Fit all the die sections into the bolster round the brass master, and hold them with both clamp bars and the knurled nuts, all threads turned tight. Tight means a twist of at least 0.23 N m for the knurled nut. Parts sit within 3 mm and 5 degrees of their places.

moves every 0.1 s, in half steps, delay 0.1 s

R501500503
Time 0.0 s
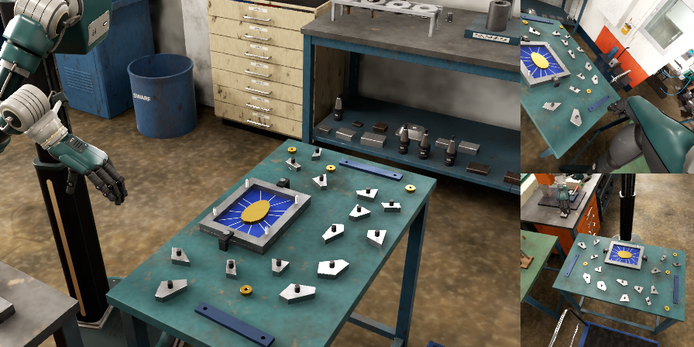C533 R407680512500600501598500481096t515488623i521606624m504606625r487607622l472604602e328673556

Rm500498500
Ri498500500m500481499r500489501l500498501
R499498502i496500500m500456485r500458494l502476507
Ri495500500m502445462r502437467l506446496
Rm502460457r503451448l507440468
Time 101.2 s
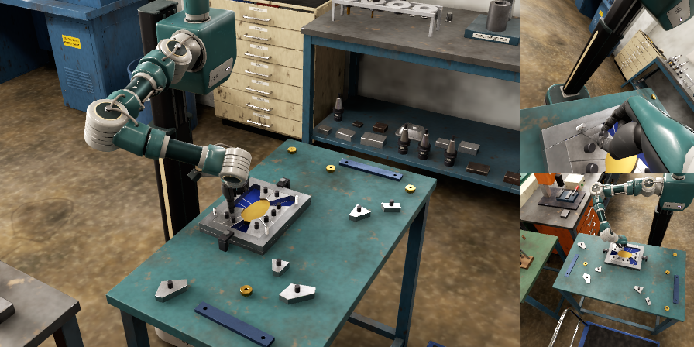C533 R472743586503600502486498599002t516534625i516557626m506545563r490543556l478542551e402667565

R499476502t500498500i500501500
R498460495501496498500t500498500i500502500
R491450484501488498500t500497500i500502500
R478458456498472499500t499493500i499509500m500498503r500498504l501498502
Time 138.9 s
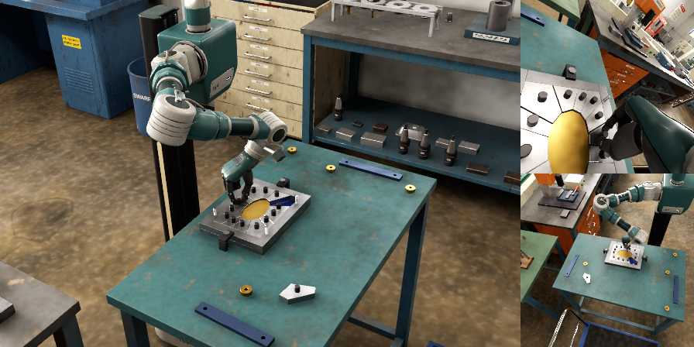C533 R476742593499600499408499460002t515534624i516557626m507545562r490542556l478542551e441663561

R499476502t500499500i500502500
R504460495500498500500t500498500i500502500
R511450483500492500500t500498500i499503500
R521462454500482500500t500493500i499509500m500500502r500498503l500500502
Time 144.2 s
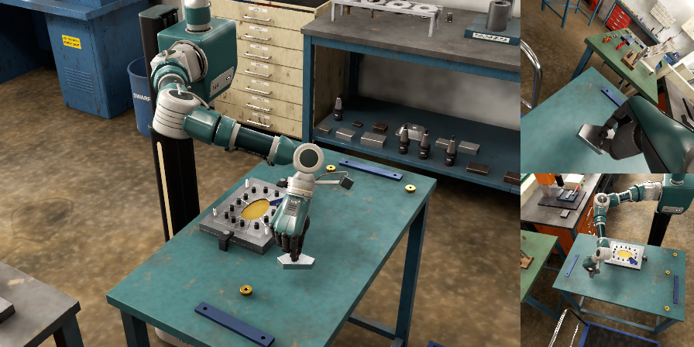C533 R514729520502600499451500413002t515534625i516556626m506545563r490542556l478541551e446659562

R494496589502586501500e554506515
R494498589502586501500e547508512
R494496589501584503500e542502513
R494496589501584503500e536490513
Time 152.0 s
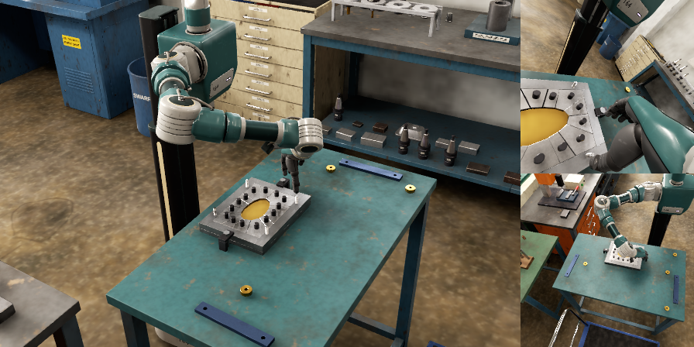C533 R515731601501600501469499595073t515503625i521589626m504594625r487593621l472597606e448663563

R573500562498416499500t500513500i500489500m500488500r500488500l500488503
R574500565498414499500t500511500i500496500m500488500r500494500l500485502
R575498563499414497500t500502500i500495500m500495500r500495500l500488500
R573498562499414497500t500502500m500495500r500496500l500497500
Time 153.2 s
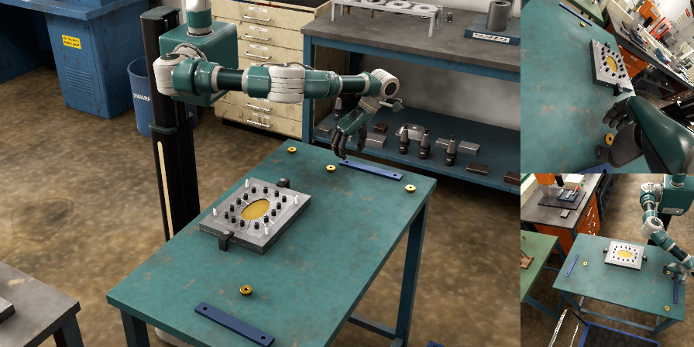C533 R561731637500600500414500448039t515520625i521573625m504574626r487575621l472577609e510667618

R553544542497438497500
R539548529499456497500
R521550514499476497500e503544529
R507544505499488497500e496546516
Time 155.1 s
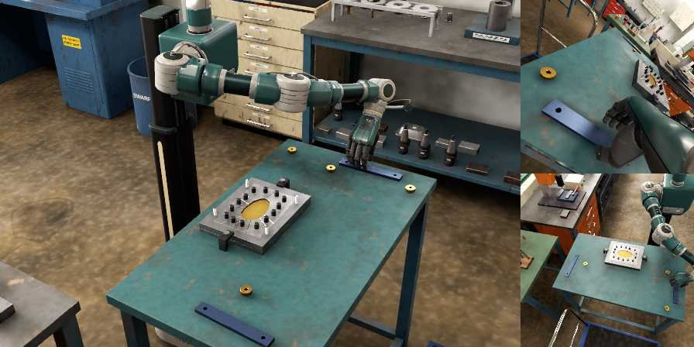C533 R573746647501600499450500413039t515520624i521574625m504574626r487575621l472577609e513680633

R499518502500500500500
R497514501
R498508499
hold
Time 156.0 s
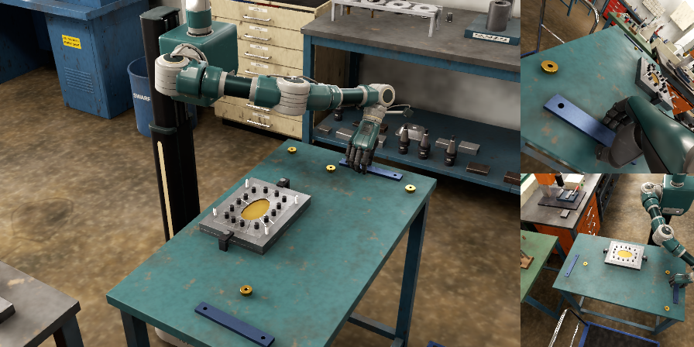C533 R574749647501600499450500413034t515522624i521571625m504570625r487570621l472573609e513683634

Rt500504500i500496500m500495500r500495500l500495500
Rt500505500i500496500m500495500r500495500l500495500
Ri500496500m500500499r500495500l500495500
Rt500501500i500496500m500501500r500501500l500494500
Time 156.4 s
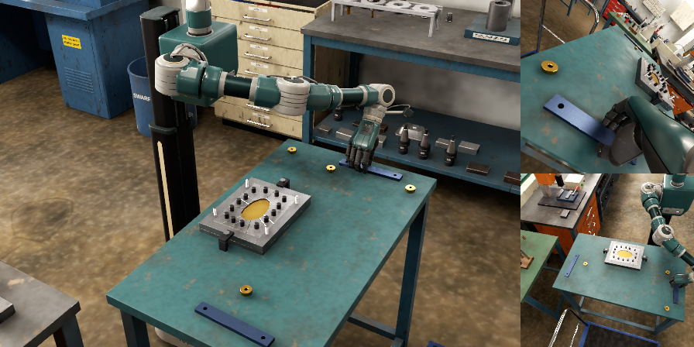C533 R574749647501600499450500413028t515524625i521567625m504567626r487566622l472567609e513683634

Rt500502500i501500500m500499500r500499500
Rt501515496i500494498m500495499r500498499
Rt503527491i499488496m500492497r500496499
Rt504535486i499483494m500490496r501495499
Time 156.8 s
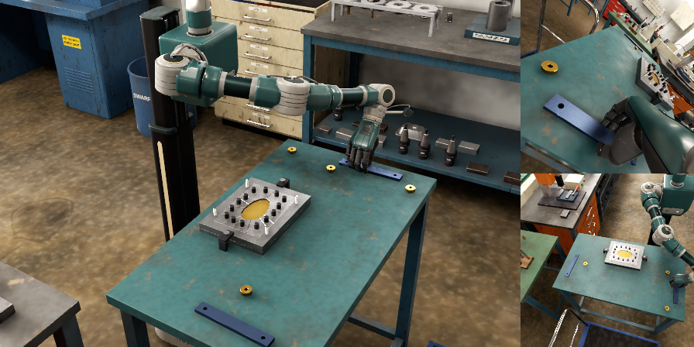C533 R574749647501600499450500413025t515526624i521566625m504566625r487566622l472563609e513683634

Rt504533487
Ri499483494m501490496
Rr500494498
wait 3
R497490501
R497476501
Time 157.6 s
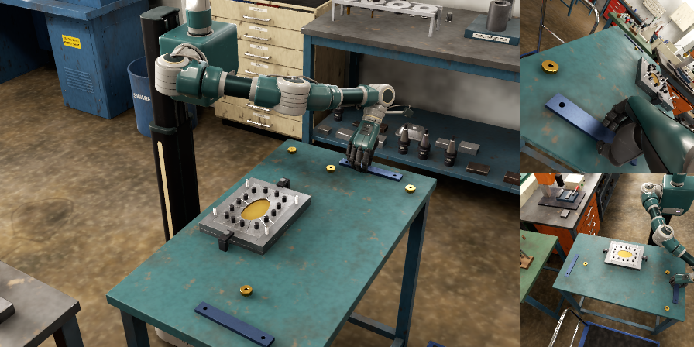C533 R574749647501600499450500413024t515527624i520566625m504566625r487565622l472563609e513683634

R498452499
R494432498
R485416488500492500500t500532488i500481494r501497500e495460456
R473416473501482498500
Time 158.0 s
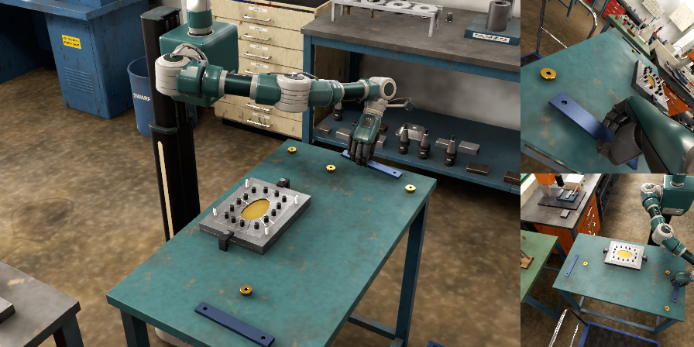C533 R573742647501600499450500413024t517527624i520566625m504565625r487563621l472563609e513679632

R453442447501470498500e473452392
R436472430501458498500
R423490417500450500500e442428377
R418494415500448500500t499531488m500490497r500495499e429424383
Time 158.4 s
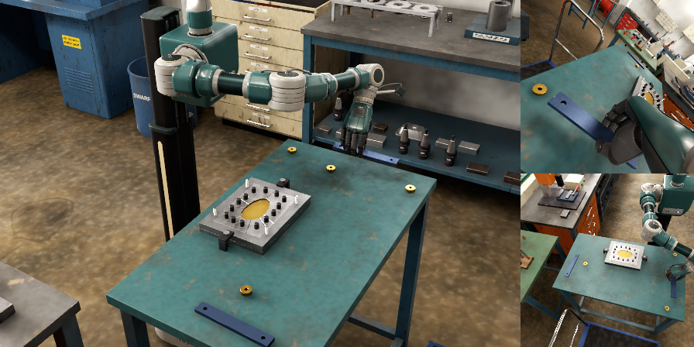C533 R565731638502600499468500405024t517527624i521566625m504565625r488564622l472563609e508670611

R414496414500448500500e414452384
R413498416500446500500
R416496415500446500500
R418494415500446500500
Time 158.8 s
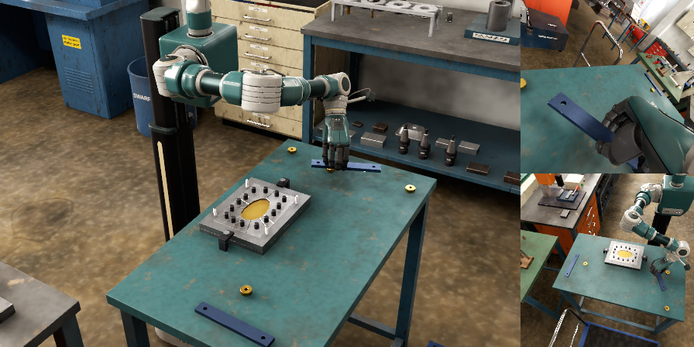C533 R548731619502600500506500400024t517527624i521566625m504565625r487564622l472563609e490659587

R418496415500448500500
R418496415500448500500t498532487
R416496415500448500500
R416496415501446498500
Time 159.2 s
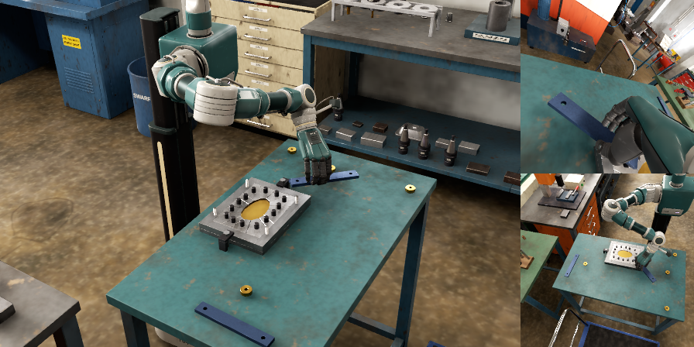C533 R529731599501600501547500412024t516527624i521566625m504565626r487564622l472563609e453657565

R417496417501448498500e307520469
R420498420499450497500e310530491
R431498431499456497500t499531488r501494498
R441498440501462498500
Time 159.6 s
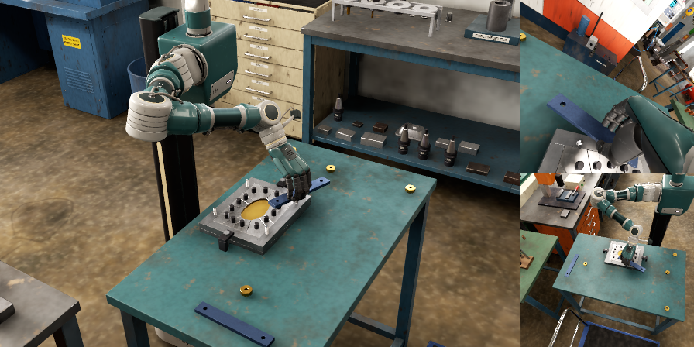C533 R515730584502600502572500431024t515527624i521566625m504566626r487564622l472563609e424660561

R458502457500472500500
R473512473500482500500
R489514490
hold
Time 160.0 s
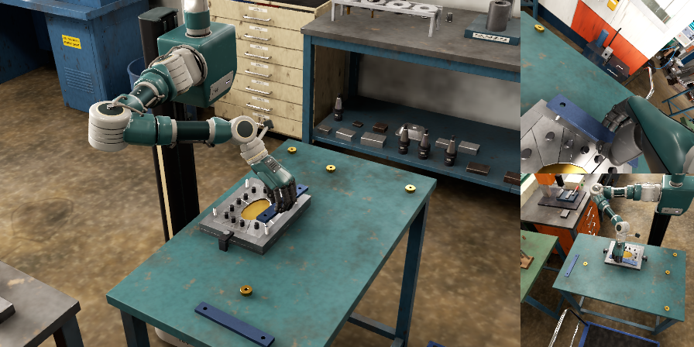C533 R505733573502600502586500449024t515527624i521566625m504565626r488564622l472563609e403668565

hold
R497496503
hold
hold
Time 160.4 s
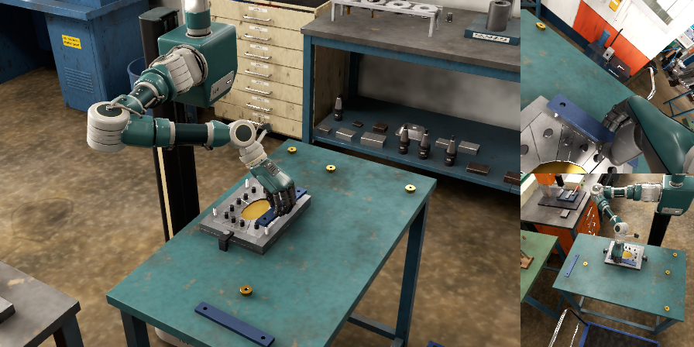C533 R505733573502600502586500449024t515527624i521566625m504565626r488564622l472563609e403668565

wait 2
R501496504
R502496505
R502496505
hold
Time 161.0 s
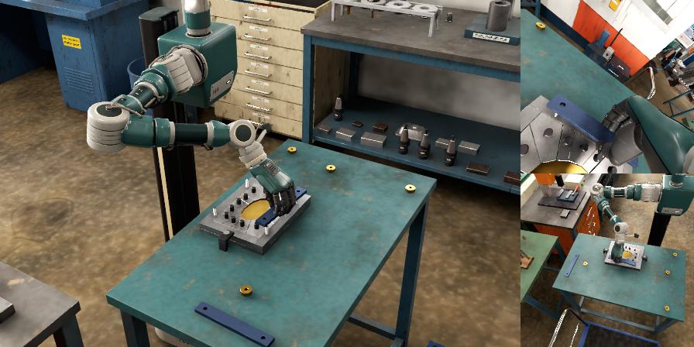C533 R505733573502600502586500448024t515527624i521566625m504565626r488564622l472563609e403668565

hold
R499498502503492497500
R499500502506486496500t498531488m501490496r500494498
R497504501505488498500
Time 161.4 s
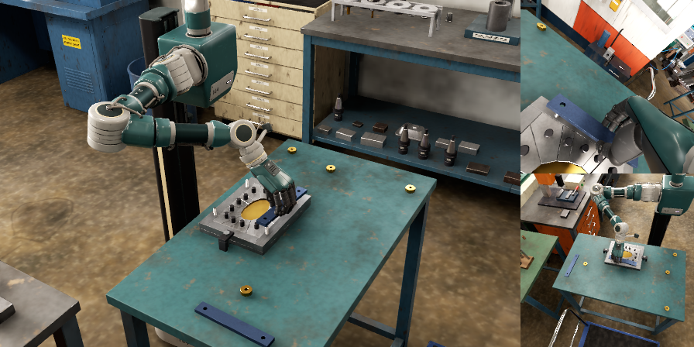C533 R505733573502600503587500450024t515527624i521566625m504565626r488564622l472563609e403668565

R497506501
R499506504
R501504504
R501504504
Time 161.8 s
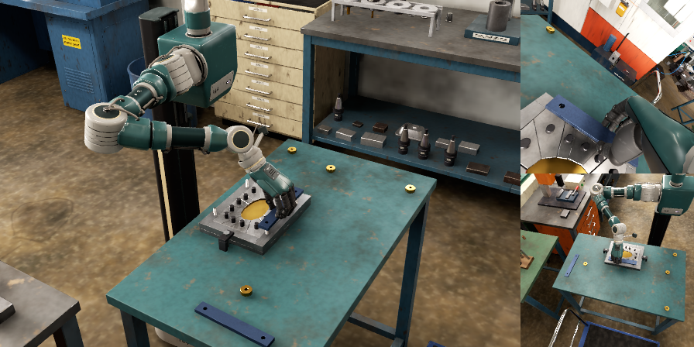C533 R505735573503600505589500455024t514527624i521566625m504565626r487565622l472563609e401669565

R499504502
R499504502
R499502502
hold
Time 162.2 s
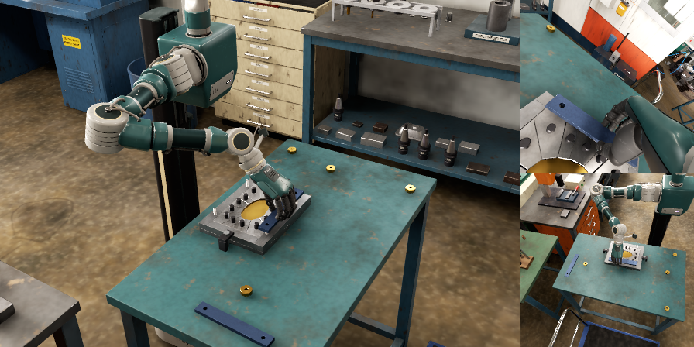C533 R505737573503600505589500455024t514527624i521566625m504565626r487565622l472563609e402669565

R499498504
hold
hold
R499496502500502500500
R501496503500504500500
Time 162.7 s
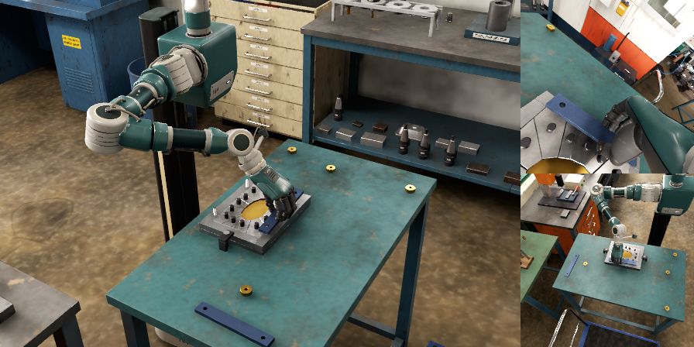C533 R505737573503600506589500455024t514527624i521566625m504566626r487565622l472563609e402669565

hold
hold
R499498504
hold
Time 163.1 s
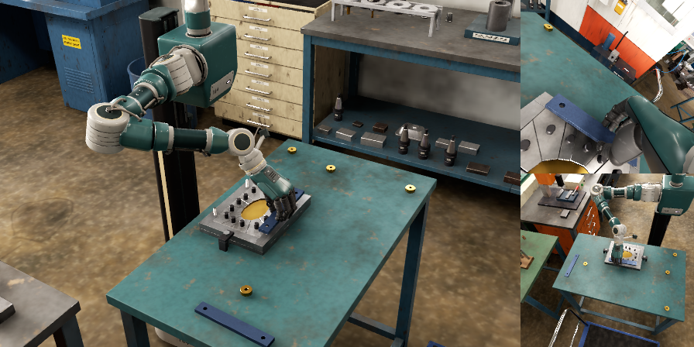C533 R505737573503600506588500453024t514527624i521566625m504566626r487565622l472563609e402669565

hold
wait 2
R499496502500502500500
hold
hold
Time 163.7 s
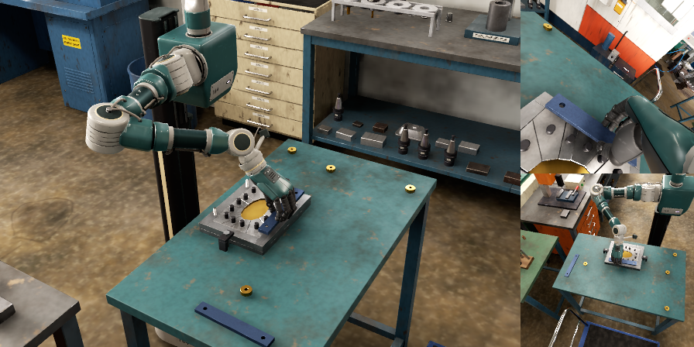C533 R505737573503600506588500452024t514527624i521565625m504566626r487565622l472563609e402669565

R499498504
hold
R499500504
hold
hold
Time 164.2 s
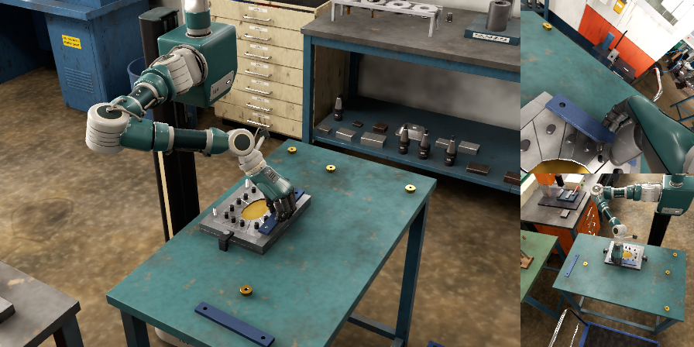C533 R505738573503600506588500452024t514527624i521566625m504566626r487564622l472563609e403669565

hold
R501492503t501531488r501494498
R501488503
R499482502
R499480504
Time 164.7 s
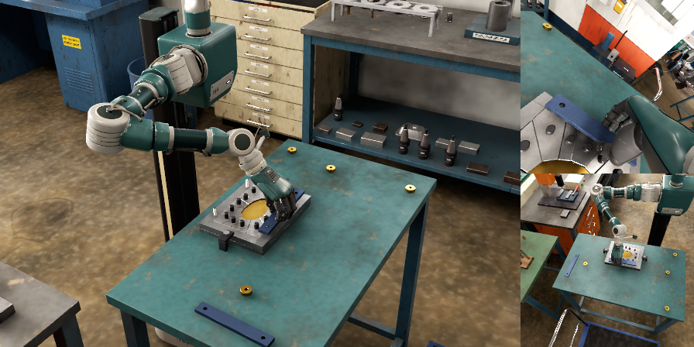C533 R506737573503600506588500452024t514527624i521566625m504566626r488564621l472563609e403669565

R499480504
R499484504
hold
R501494503
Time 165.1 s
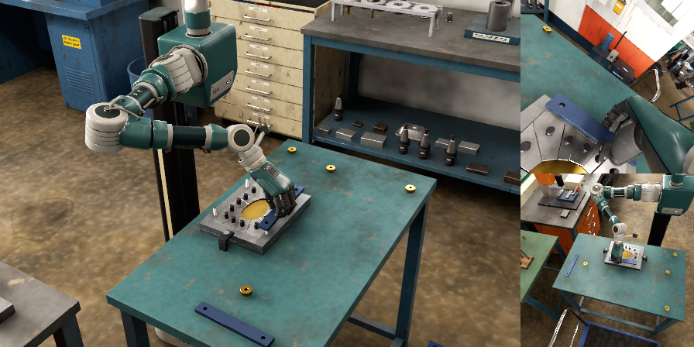C533 R505734573503600506588500452024t514527624i521566625m504566626r488564621l472563609e402669565

hold
hold
hold
R498498506495502502500
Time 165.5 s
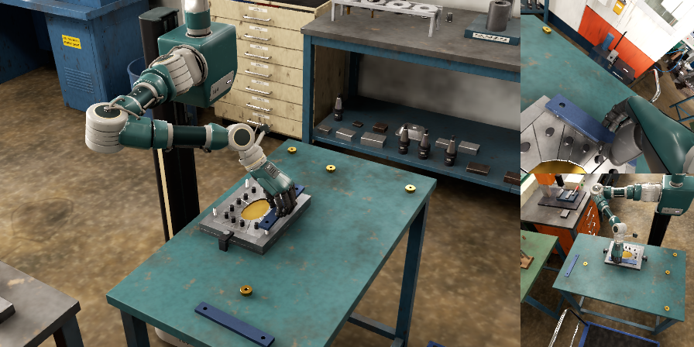C533 R506734573503600505588500452024t514527624i521566625m504566626r488564621l472563609e402669565

R500498506490502505500
R500500506
R501502503496500501500
R499504504
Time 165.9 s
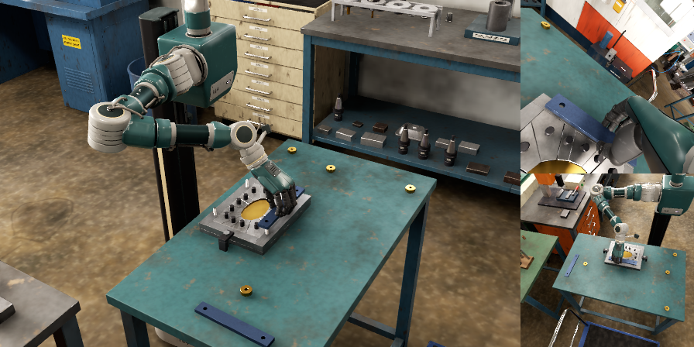C533 R506734574501600501587500452024t514527624i521566625m504566626r488564621l472563609e404668564

R499504504500500500500
R499504504
R499504502
R501502503
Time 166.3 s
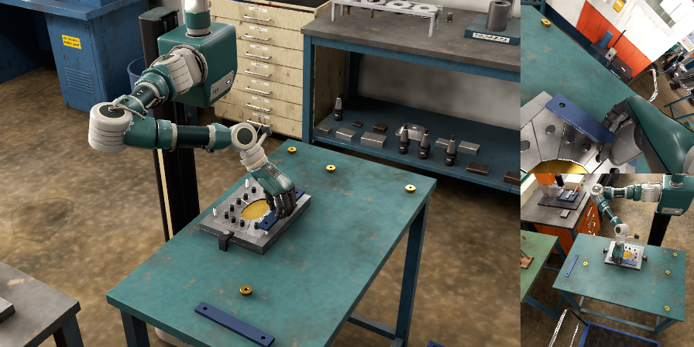C533 R505736574501600501587500451024t514527624i521566625m504566626r488564621l472563609e404668564

R499502502
R499500502
hold
Rt502531488m500489495r500495498
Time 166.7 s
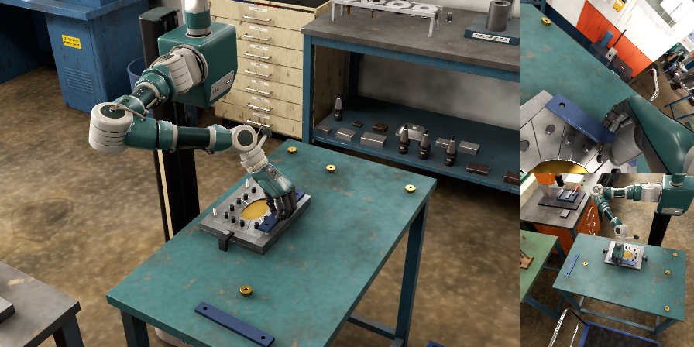C533 R506737573501600501587500452024t514527624i521566625m504566626r488564621l472563609e405668564

hold
hold
R499500504r500496499e493516502
R499506504503498499500
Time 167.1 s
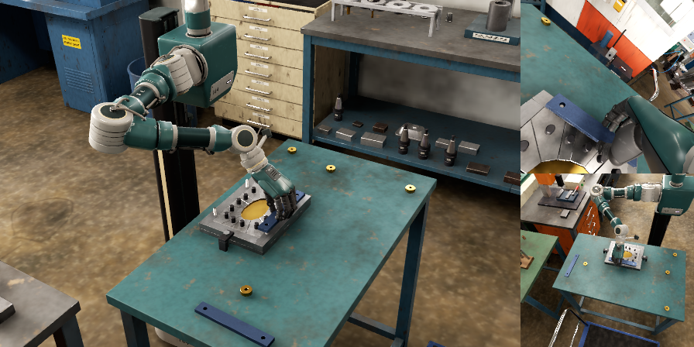C533 R506737573501600501587500452024t515526624i521566625m504565625r487564621l472563609e405669564

R499510504
R499510502
R499510504
R499508502
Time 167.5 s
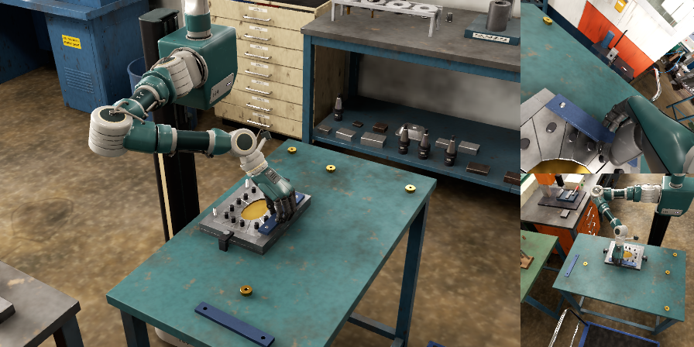C533 R505740574501600502588500452024t515526624i521566625m504565625r487564621l472563609e404671564

R499506502
R499504502
R499502504
hold
